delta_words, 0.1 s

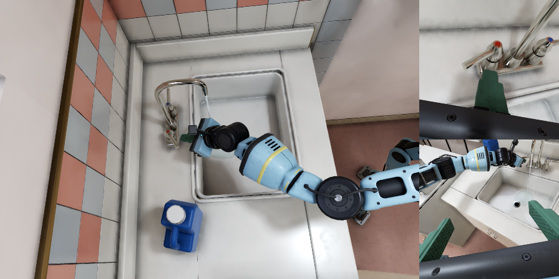R 383 522 589, -56 58 -59, -71 4 71, 110. L -155 907 365, -75 62 25, 32 0 95, 0. Camera 1827, -8 93 37, 100 8 0

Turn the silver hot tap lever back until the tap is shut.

R right 0 L left 9 down 2 near 7 tipaway 0
